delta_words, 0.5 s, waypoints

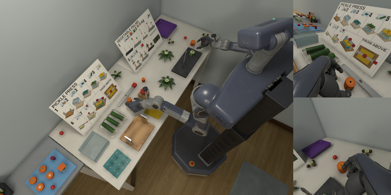R 381 1093 1096, -75 66 12, 16 1 99, 38, tips 16 11 124, 15 83 125, 6 44 74, -10 40 66, -22 39 60. L -145 1110 596, -36 68 64, 87 0 49, 31, tips 15 -15 124, 15 -79 125, 6 -43 75, -10 -40 66, -21 -39 59. Base. Camera 1170, -3 87 49, 100 3 0

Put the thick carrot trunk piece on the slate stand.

R right 6 down 20 away 88 ccw 29 tipleft 1 close 1t500501500i500500500m499500499r500500500l500500500 L right 0 close 1t500500500i500500500m500500500r500500500l501500500 B500500500
